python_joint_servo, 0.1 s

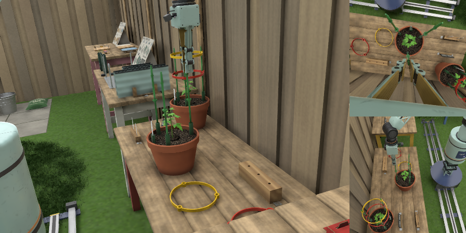R joints 68 40 93 0 47 23, 344 -762 442, 0 0 -100, 100 -1 0, 13. Torso joints 149. Base. Camera -845 -318 699, 90 -28 -35, -32 -94 -8
arm.servo_j([1.179, 0.694, 1.627, 0.000, 0.824, 0.404])
arm.gripper.move(0.013)
torso.move(0.149)
base.move(0.000, 0.000, 0.000)

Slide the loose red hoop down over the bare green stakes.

arm.servo_j([1.179, 0.666, 1.606, 0.000, 0.872, 0.404])
